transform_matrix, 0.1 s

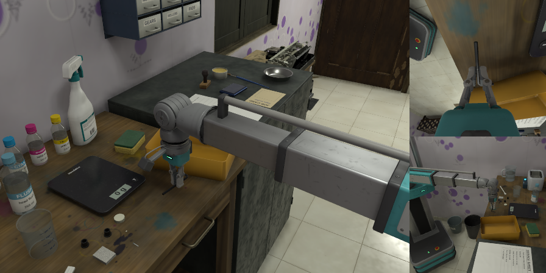R 658 497 67, 0 0 -100, 80 60 0, 5. Camera -42 596 623, 83 -20 -52, -23 -97 0
matrix: -0.601 0.800 0.001 0.658 0.800 0.601 0.000 0.497 0.000 0.001 -1.000 0.067; gripper: 0.005

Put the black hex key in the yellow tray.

matrix: -0.601 0.799 0.001 0.658 0.799 0.601 0.000 0.497 0.000 0.001 -1.000 0.094; gripper: 0.000
